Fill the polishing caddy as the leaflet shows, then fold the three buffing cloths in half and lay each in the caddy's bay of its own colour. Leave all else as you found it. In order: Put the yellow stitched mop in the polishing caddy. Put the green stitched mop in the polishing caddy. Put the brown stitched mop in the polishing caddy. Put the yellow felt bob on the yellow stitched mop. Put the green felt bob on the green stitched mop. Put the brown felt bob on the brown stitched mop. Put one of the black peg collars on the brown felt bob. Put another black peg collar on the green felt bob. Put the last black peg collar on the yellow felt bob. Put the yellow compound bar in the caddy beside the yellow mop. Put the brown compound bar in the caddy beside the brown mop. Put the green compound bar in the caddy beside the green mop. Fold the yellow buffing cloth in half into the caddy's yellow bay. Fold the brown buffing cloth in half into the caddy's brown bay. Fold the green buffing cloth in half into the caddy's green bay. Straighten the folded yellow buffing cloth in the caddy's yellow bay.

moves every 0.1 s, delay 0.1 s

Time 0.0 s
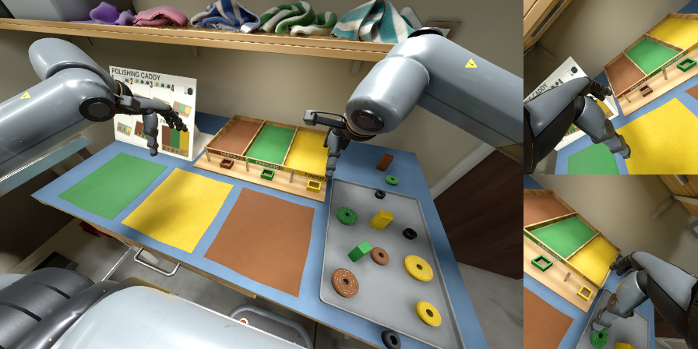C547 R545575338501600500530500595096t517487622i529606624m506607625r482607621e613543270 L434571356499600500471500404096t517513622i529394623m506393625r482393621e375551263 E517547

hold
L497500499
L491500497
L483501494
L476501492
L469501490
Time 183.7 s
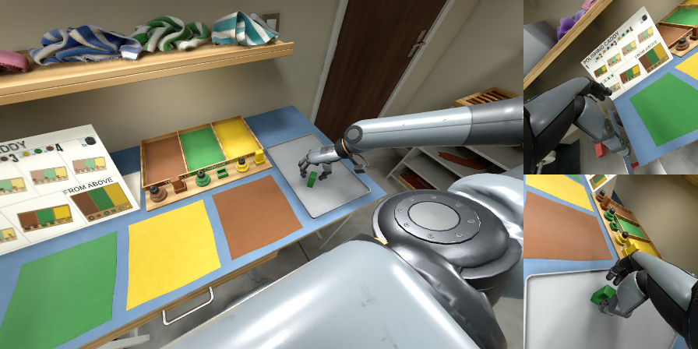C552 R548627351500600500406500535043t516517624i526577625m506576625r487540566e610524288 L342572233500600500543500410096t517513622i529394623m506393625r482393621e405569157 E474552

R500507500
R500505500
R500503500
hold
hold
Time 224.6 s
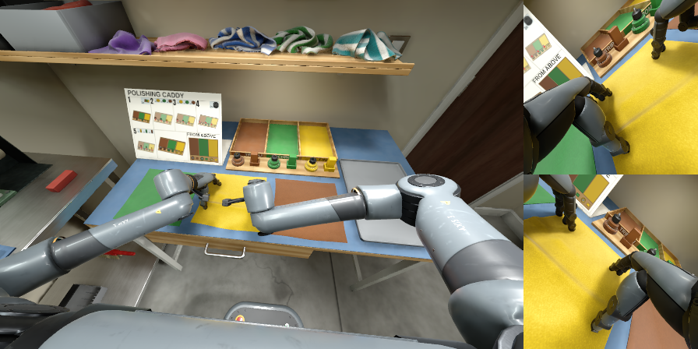C548 R494641344500600502500498600096t517488622i529604624m506607625r487540567e582575302 L449641352500600502476502403096t518508622i529396624m506393625r482393621e381584261 E505549

Lm500502500
hold
Rt500499500
Rm500499501 Lt500500499m500501500
hold
Ri500502499
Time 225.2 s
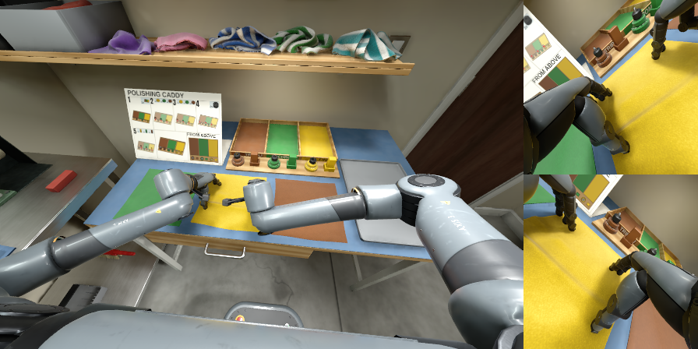C548 R494641344500600502500498600096t517487622i529604624m506607624r487540567e582575302 L449641352500600502476502403096t518508622i529396624m506393624r482393621e381584261 E505549

R500501500500499500500t500501500 L500502500501500500500
R500501500503499500500 L500501499503500499500
R500500499504500500500 L500500499504500499500
Lm500499500
Rm500501500
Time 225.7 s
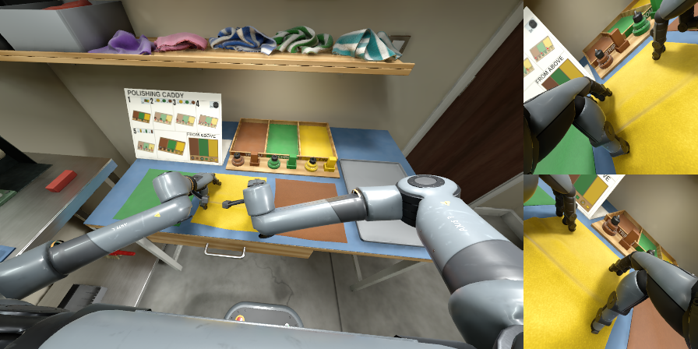C548 R494640344500600506499494600096t517488622i529602625m506606625r487540567e582575301 L450640352501600506476506403096t518508621i529396624m506394625r482393621e381584259 E505549

hold
Lt500500501
hold
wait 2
L499502498t500499500
R500501499 L499501497t500500499
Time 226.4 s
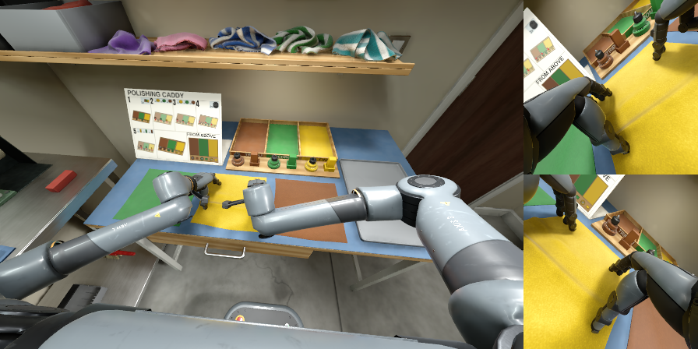C548 R494640344500600505499495600096t517487622i529602625m506607625r487540567e582575301 L450640352501600506476506403096t518508622i529396624m506393625r482393621e381584259 E505549

L499502496
R500501498 L500502496t500501500
Rt500499499 L500502496t500502500
R500501498 L499502496
R500501497t500497499 L499502495
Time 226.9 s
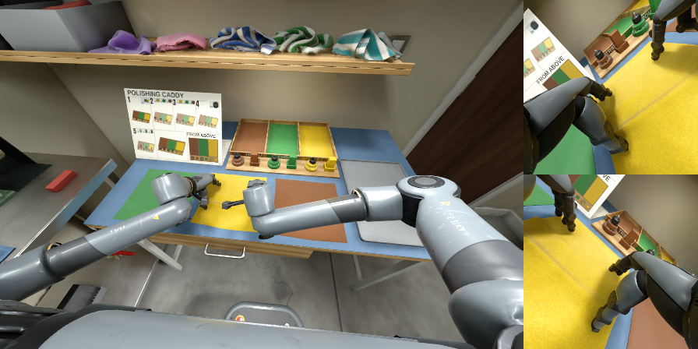C548 R494640344500600505499495600096t517489622i529602625m506607625r487540567e582575301 L449640350501600506476506403093t517504623i529396624m506393625r482393621e381584258 E505549

Rt500496498 L499502495
R500501497t500495498 L499502495t501505499
L500501495
R500500498 L500501495t501504499
R500500498t500498499 L499501496
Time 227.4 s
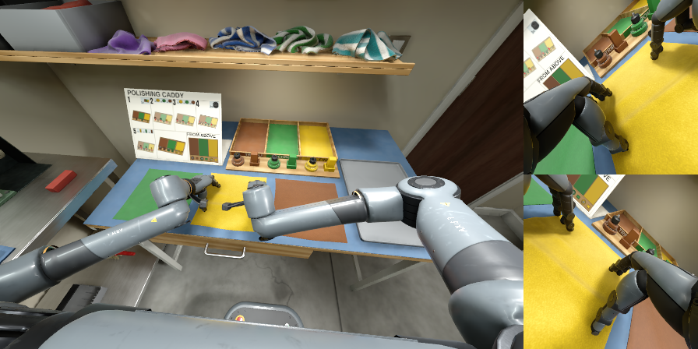C548 R494641343500600505499495600096t517485620i529602625m506607625r487540567e582575301 L449640348501600506476506403094t517505623i529396624m506393625r482393621e380583257 E505549

Lt501502500
Rt500499499 L500501499
hold
Rt500503502
Rt500504503
hold
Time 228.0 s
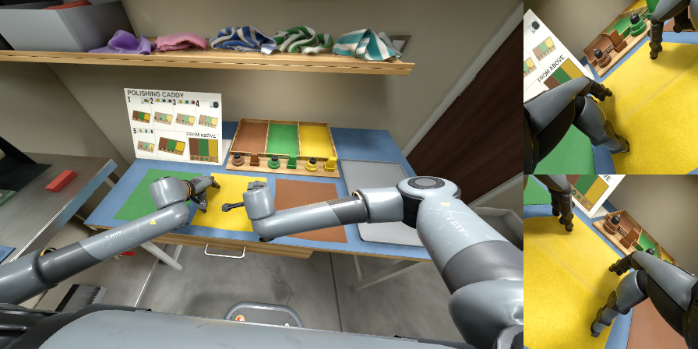C548 R494641342500600506499494600096t517484620i529602625m506607625r487540567e582576301 L449640347501600506476506403095t518506623i529396624m506393625r482393621e380583256 E505549

R500499500t500503502
R500497500t500504501 L500498500
R500496501t500506502i500498500m500496500 L500496500t499491502i500503501m500504500r500504500
R500497501t500509502i499493500m500490500 L500496500t499486502i499509501m500509500r501509500
R500498501t500513502i499490500m500488500 L500498501t499485501i499511500m500512500r501511500
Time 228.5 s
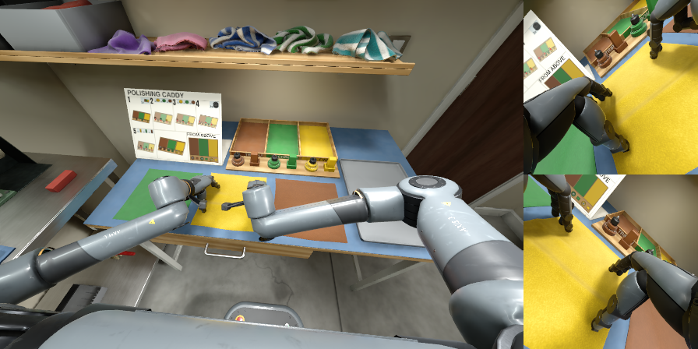C548 R494639342500600506499494600093t517491623i528598626m506603625r487540567e583575301 L449639347501600506476506403085t517500624i528400625m506397625r482398622e380583256 E505549

Rt500514501m500489500 Li499510499m500512500r501510499
R500499501499500500500t500511500i499493499m500488500 L501499501499500500500t500493499i499509499m500512500r501511500
Rt500509499i499491499m500488500 L501499501t500493499i499512500m500512500r501511500
R500499501t500509500i499490500m500488500 L500499502t500493500i499513500m500512500r501512500
R500500501t500510500i499490500m500489500 Lt499498500i499505500m500511500r501511500
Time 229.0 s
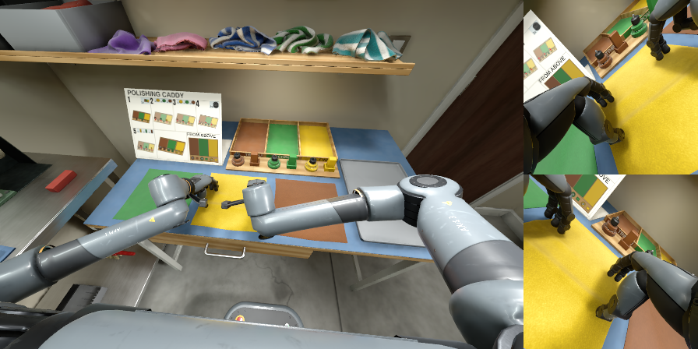C548 R494639343500600505499495600058t517509624i527583625m506584625r487540567e583575301 L449639348501600505476505403052t517486623i527419625m506416625r484416621e380582257 E505549

R500500501t500503500i500499500m500498500 L500499501499499500500t500498500i500505500m500505500r500505500
R500499501499500500500t500498500i500499500m500499500 L500499501t500501500i500501500m500499500r500504500
Rt500501500i500498500m500498500 L501499501t500496500i500504500m500500499
R501499501t500502500i500498500m500497500 L500499501t500499500i500501500m500502500
R500499501t500500499m500499500 L500499501499500500500t500498500i500502500m500502500
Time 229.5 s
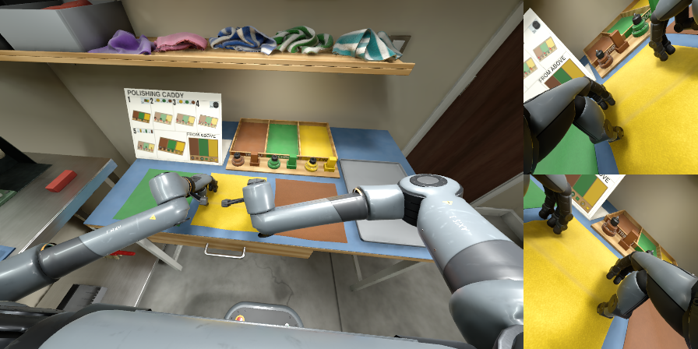C549 R494638343500600504499496600048t517514624i526578625m506578625r487540567e583574301 L449638348501600504477504403044t517483624i526424625m506421624r485423621e380582257 E505549

R500499501499500500500t500500499i500499500m500499500 L500499502t500501500i500499500
R500500501t500504500i500497500m500497500r500500499 Lm500501500
R500500502t500503500i500499500m500499500r500500501 L500500501
R500499501t500504500i500498499m500498499r500500499 L500500501499500501500
R500499501499500500500t500501500i500501500m500501500r500500501 L500499501
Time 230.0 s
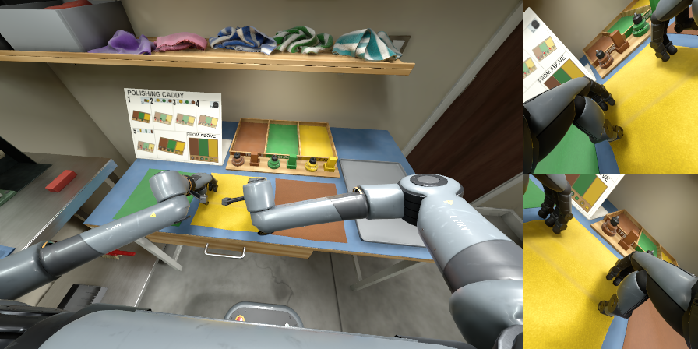C548 R494638344500600503499497600043t517517623i526576625m506576625r487540567e583574301 L449638349500600503477503403044t517484624i526423625m506423624r485423621e380582259 E505549

R500499501 L500499501t500499500i500501500
R500499501i500501500 L500499502
hold
R500499501 L501499501499500500500
R500500501499500500500 L501500501
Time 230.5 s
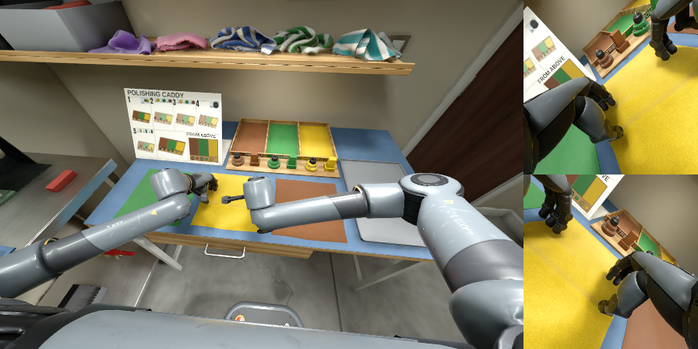C548 R494638345500600502499498600043t517517623i526577624m506577625r487540567e582574301 L449638350500600502477502403043t517483624i526424625m506423624r485423621e380582260 E505549

R500503501 L500503501
R500505500 L499505500
R500505499 L500505500
R501504500 L500504500
R501503500 L500502500
